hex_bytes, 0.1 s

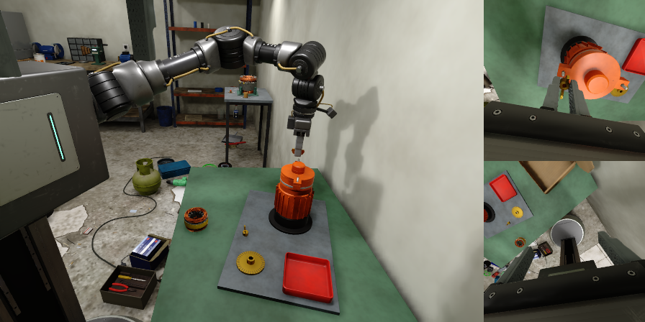R -118 19 217, 0 100 0, -39 0 -92, 110. L 198 346 768, 0 100 0, -21 0 -98, 17. Base. Camera 1372, 2 45 89, 100 -4 0

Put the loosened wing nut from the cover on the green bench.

8008008008008008000006EB8847EA800800800FFF800800800
